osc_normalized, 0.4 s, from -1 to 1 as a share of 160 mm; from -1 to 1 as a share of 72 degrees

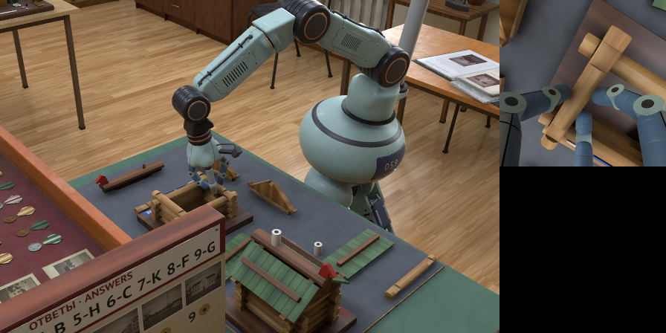R -115 -569 95, 6 21 -98, -3 -98 -21, 24, tips 0 -23 146, 15 11 145, -16 11 145. Base. Camera 888 -1419 965, -61 60 -53, 69 72 2

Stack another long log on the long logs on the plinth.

[0.000, 0.000, 0.000, 0.000, 0.000, 0.000, 0.42, 0.000, -0.021, 0.000, 0.029, 0.011, 0.002, -0.022, 0.012, 0.002, 0.000, 0.000, 0.000]
